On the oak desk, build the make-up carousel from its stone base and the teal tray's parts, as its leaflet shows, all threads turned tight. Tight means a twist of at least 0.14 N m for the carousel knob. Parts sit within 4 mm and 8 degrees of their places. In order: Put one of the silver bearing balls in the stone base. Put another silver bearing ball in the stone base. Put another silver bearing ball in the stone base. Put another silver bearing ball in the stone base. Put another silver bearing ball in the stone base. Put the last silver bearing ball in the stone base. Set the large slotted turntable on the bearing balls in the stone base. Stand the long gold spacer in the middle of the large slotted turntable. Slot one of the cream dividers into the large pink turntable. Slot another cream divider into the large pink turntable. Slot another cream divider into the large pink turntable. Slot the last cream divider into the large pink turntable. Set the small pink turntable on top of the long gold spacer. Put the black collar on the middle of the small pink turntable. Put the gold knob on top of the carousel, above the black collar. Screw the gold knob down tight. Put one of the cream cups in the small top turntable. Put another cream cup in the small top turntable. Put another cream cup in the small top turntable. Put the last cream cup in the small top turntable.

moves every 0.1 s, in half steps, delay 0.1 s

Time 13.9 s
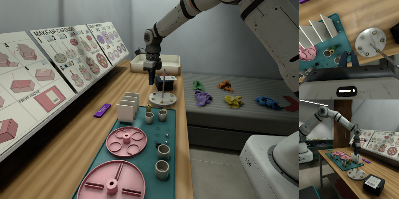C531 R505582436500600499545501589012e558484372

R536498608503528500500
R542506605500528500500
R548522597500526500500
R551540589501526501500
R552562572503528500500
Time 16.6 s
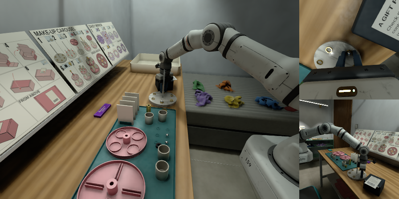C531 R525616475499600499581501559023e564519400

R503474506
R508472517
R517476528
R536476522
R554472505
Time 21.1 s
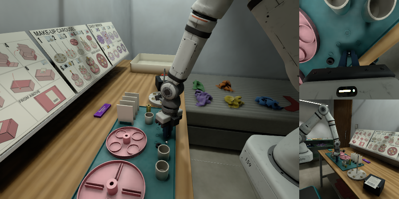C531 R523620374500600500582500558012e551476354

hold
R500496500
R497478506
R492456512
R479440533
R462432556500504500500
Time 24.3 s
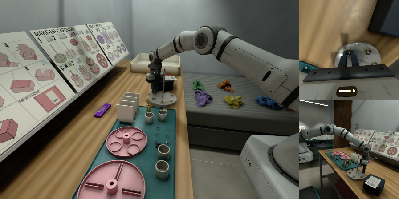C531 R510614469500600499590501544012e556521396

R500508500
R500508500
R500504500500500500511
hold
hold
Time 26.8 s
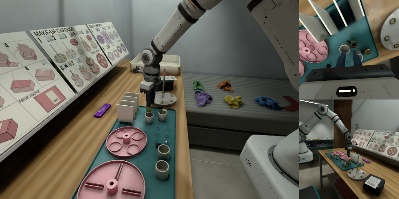C531 R504598401500600500551500586023e554476359

R536526397499476501500
R539530400499474499500
R541534406499474499500
R541536411500476500500
R539536427500486500500
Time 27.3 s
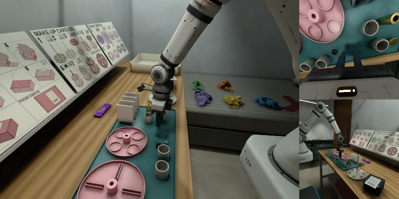C531 R514606374500600500529500596023e556470348

R532534443499494499500
R523530463
R514522477
R508512490
hold
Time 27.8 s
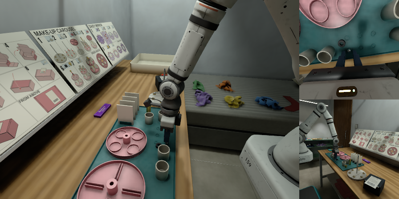C531 R521614363501600500525500597023e553470345

hold
hold
R500510500
R500520500
R500524500
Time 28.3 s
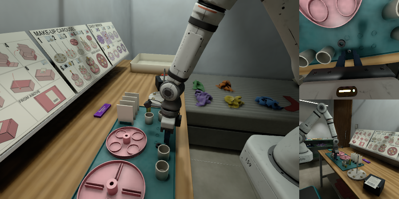C531 R521616363501600500525500597023e552471345

R499520501
R500516500
R500510500
R500504500
hold
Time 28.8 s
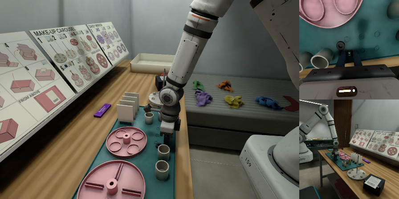C531 R521620363501600500525500597023e549475347

R500500500500500500477
hold
hold
hold
R500496500
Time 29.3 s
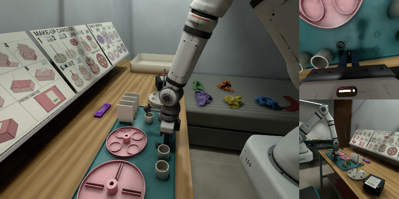C531 R521620363501600500525500597012e548475347

R501480504
R504462513
R512454540
R520458566
R526468588
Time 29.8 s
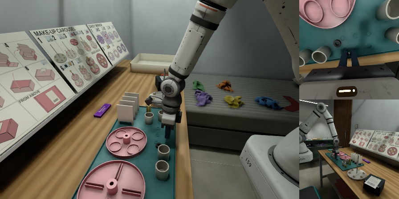C531 R522612369501600500525500597012e554471347

R528476599
R530484605
R529490606
R529494606
R529496606
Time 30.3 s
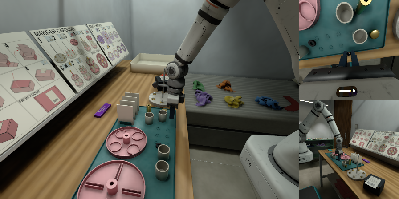C531 R529607395500600499525501597012e563471358

R529498606
R527500607
R526502606
R526504606
R526504606501500501500
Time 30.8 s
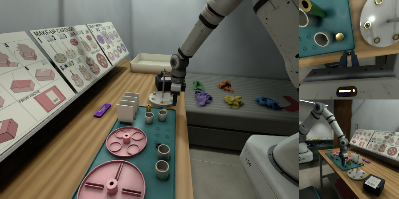C531 R536607424500600499525501597012e568477372

R523506606
R520506606
R516508604
R513510594
R505514582
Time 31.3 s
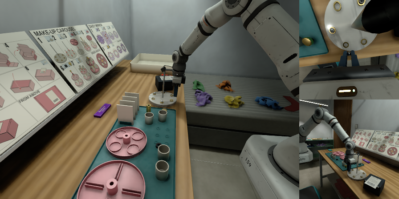C531 R542609452500600499525501597012e572490387

R493516563
R485516546
R483516523
R486514505
R490508498
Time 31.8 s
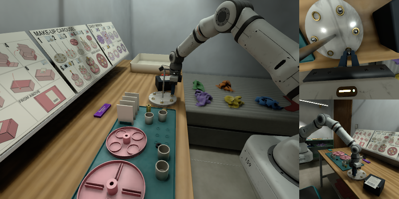C531 R539613465500600499525501597012e571502395

hold
R500500500
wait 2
R500504500
R500506500
R500508500
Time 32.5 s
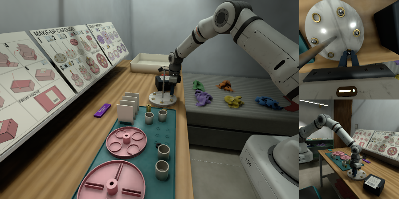C531 R538614464500600499525501597012e570503395

R500504500500500500511
hold
hold
hold
R501496499
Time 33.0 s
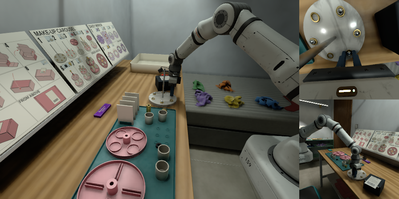C531 R538615464500600499525501597023e570504396

R503478500
R506456503500502500500
R510440502499512499500
R513432499500524497500
R512426495500532497500
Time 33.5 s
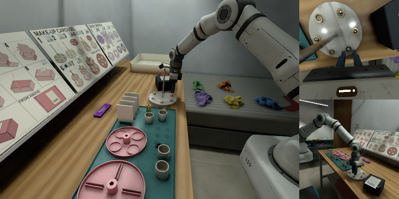C531 R539607465500600499528501596023e571500394

R509424489497536497500
R502428482497538497500
R491432473497540497500
R476444459497540497500
R466458450497538497500
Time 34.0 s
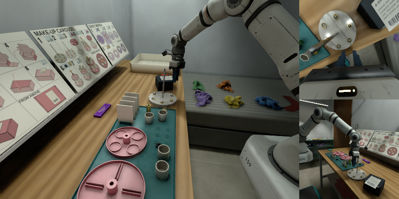C531 R540588461502600498558501582023e574489387

R453478448497538497500
R446494449497538497500
R441510450494538497500
R440518455496538498500
R438522459497538500500
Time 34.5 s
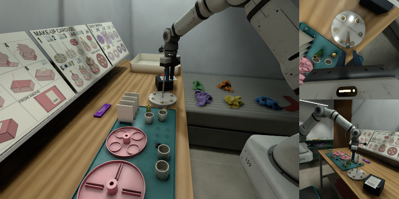C531 R530583449504600495581500559023e568484379

R438526462497538500500
R437530466496538498500
R436534469496538498500
R439538472497538500500
R437538476497538500500
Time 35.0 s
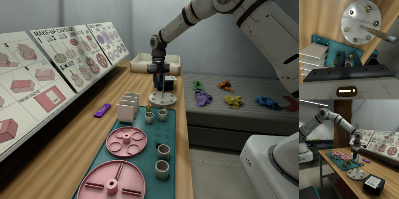C531 R513590438503599490596500527023e559489378

R437540479496538501500
R439544480496540501500
R441544483496538501500
R445546487499534501500
R451548491499524501500
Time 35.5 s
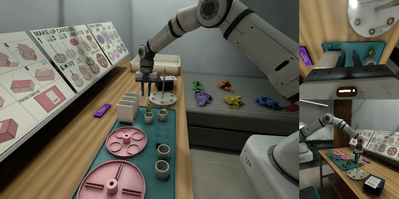C531 R495602432499599486599499488023e549499379

R459548494499514501500
R475542496
R487532498501502501500
R497516500
hold
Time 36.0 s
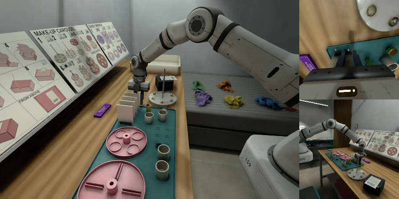C531 R486613430497599486597500475023e543509381

hold
R500498500
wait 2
R500510500
R500522500
R500526500
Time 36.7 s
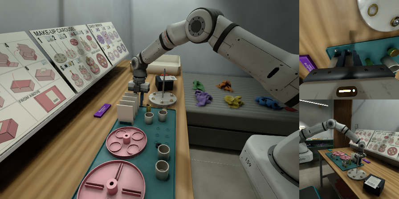C531 R486615430496599486597500475023e543509381

R500520500
R500514500
R500510500
hold
hold
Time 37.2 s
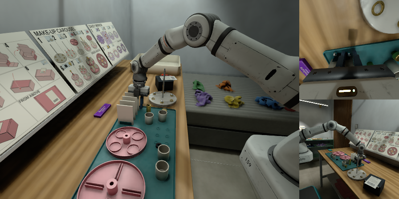C531 R486620430497599486597500475023e542512382

R501500501500500500477
hold
hold
hold
R501496499
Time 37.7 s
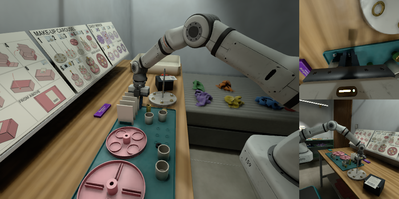C531 R486620430497599486597500475012e542513382

R506482500
R513466502500498500500
R541458509503492500500
R572460513504486499500
R594464517506484497500
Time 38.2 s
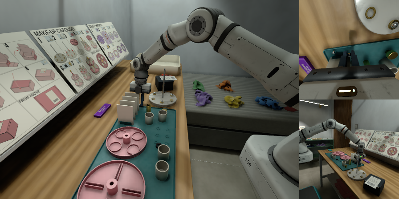C531 R490614431497599487598500478012e545507381

R604470519507482496500
R608476524509480498500
R608480526507480499500
R606484528507480499500
R600492530507480499500
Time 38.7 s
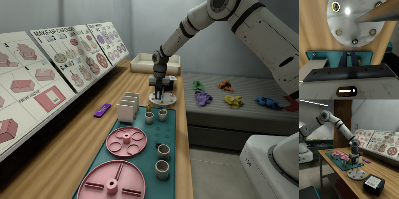C531 R517607437499600493600500495012e559492381

R586502532507482499500
R566514534506486500500
R535524536504492499500
R511532533504496499500
R496532522501498499500
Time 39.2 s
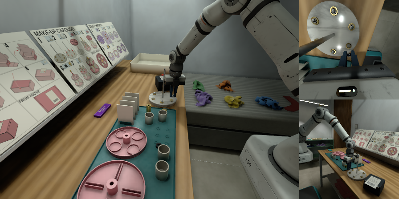C531 R537609446500600498600500509012e569489385

R494524511
R496512504
hold
hold
R499504499
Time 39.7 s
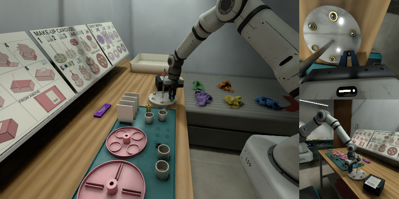C531 R536614449500600499600500510012e568494388

R499506499
R500508500
R500506500501500501511
hold
hold
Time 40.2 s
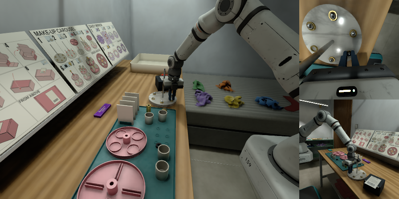C531 R536616449500600500600500510012e568495389

hold
hold
hold
R501496499
R503480497
R504462496
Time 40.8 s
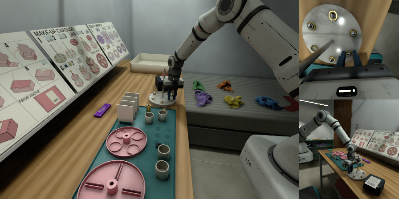C531 R536615449500600500600500510023e568494388

R506440492497500500500
R505422485496502498500
R491410476496506498500
R470408470494506500500
R441426470494506500500
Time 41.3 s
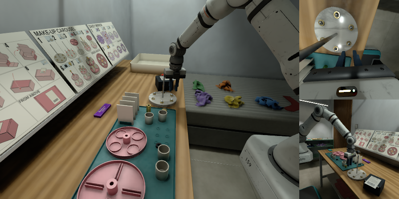C531 R535596444500600497600500507023e571484381

R415450472494506500500
R396482475494508500500
R391504478494508500500
R393524481494506500500
R396536484493506501500
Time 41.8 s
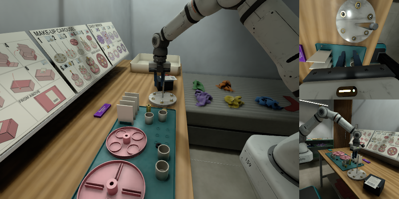C531 R511588437500600492600500501023e561485377

R399548487493508501500
R402556487496508501500
R409560486496506501500
R416562487496506501500
R431560492497504503500
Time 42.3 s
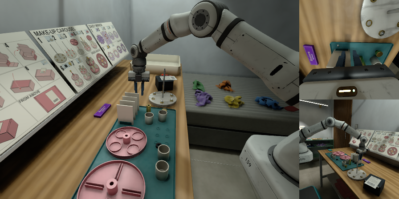C531 R485602433500599487600499495023e545505380

R449554495499502501500
R468540497
R482530498
R493514501
R499504501
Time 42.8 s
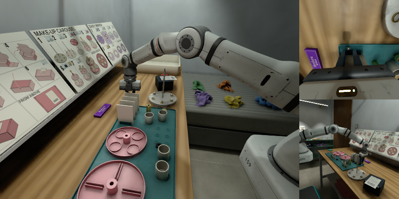C531 R475614432500599486600499493023e537521381

hold
hold
R500510500
R501520499
R501524499
R501522501
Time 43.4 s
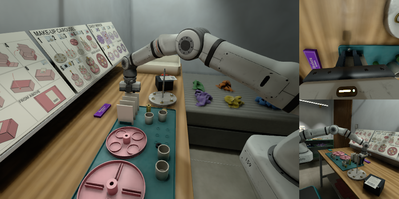C531 R475616432499599486600500493023e537523381

R501516501
R500510500
hold
hold
R500500500500500500477
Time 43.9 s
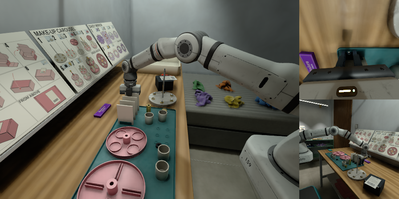C531 R475620432499599486600500493023e537525382

hold
hold
hold
R501496501
R506480503500502500500
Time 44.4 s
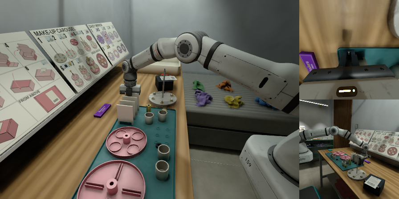C531 R475620432499599486600500493012e536525382

R512462508501504501500
R534456520506506500500
R561460537507510499500
R580472549510514499500
R588486552511514498500
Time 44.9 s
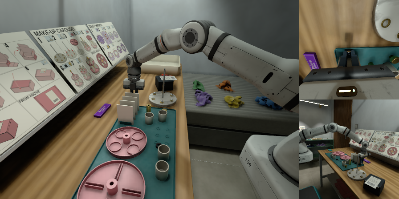C531 R482612437499599489599500488012e541516382

R585498549510514496500
R577506543510512496500
R563510534509508498500
R550512525504506499500
R532512517503504500500
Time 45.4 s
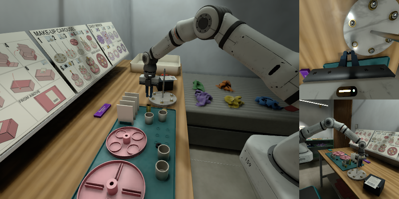C531 R503611449500600498597500477012e552507386

R519514509
R508508503501500499500
hold
hold
hold
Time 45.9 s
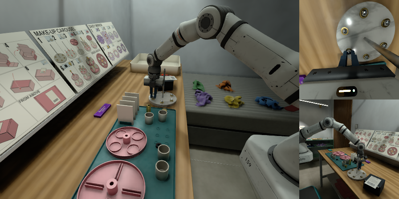C531 R508614452500600499597500475012e554507388

R499502499
R499506499
R499508499
R500506500500500500511
hold
hold
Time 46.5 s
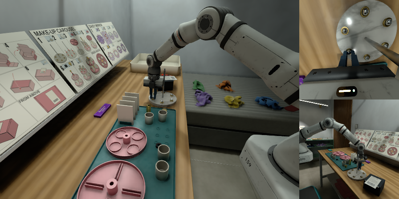C531 R507615451500600499597500475013e553508388

R501500499
R500496497
R500480497
R498462491
R493448471503496500500
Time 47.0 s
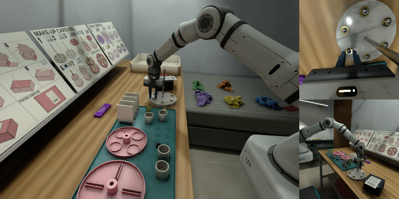C531 R507614451500600499597500475023e554506388

R487446444507490499500
R483450421511486498500
R479460408513482496500
R476468403514480498500
R475474398514478498521
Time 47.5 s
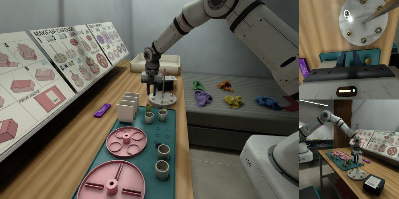C531 R504601435501600507599500485023e553490375

R475478398516478499500
R475482398516480499500
R475486398516480499500
R474488397514480501500
R474492397514480501500
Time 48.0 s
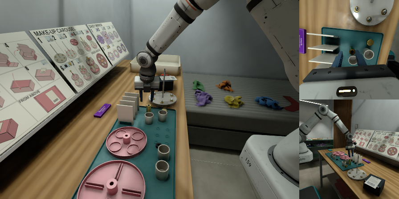C531 R498596408499598522600500504044e552476355

R474494397515480502500
R474498397515478502500
R474498397514478503500
R471500397514480503500
R472504395514480503500
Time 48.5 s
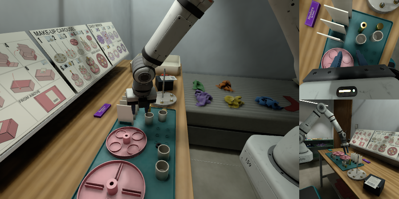C531 R491595381492593535597500524044e551469337

R472506395514480506500
R472506398514480506500
R471508397514480506500
R471514397514478506500
R472516395512478508500
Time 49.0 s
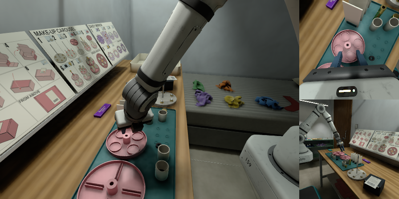C531 R485596356481588544592500540044e547469321

R474518397512480508500
R472520398512482508500
R472522404510484508500
R477522418504490504500
R485522436501496501500
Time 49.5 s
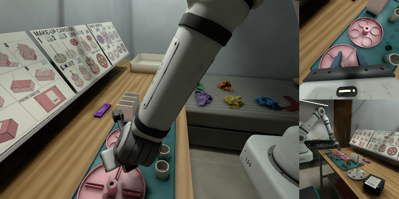C531 R476601326465579550582500557044e541474304

R489520456
R494518473
R498510489
R500504497
hold
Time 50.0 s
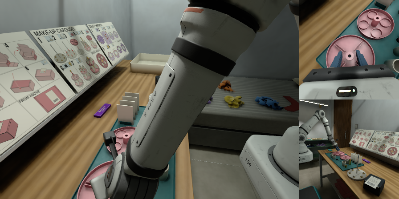C531 R474606316464579550581500558044e537478297

hold
R500516500
R500532500
R500536500
R500530500
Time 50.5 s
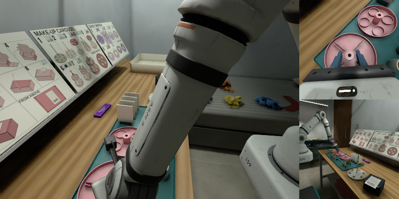C531 R474610315464579550581500558044e535481296

R501522501
R500516500
R500508500
hold
hold
